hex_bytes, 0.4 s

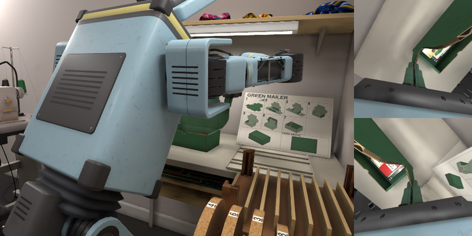R 244 147 1117, -9 97 22, 85 -4 52, 2. L -16 146 1274, 22 97 3, -6 4 -100, 2. Base. Camera 335, 1 17 98, 100 -5 0

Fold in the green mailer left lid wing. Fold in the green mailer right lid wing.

8226DD819690833D19FFF82792081896184F2D9FFF800800800
